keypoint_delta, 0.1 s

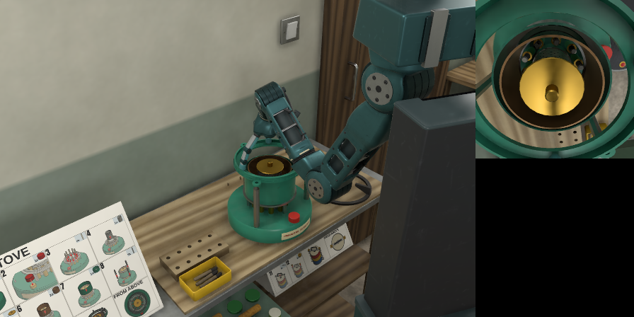R 70 774 1207, 1 100 -1, -2 -1 -100, 148, tips 0 -98 145, 80 46 148, -78 45 149. Base. Camera 1008, -2 54 84, 100 3 0

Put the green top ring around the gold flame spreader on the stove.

R502500500499500498494498498t500480486i517509488m482510488 B500500500
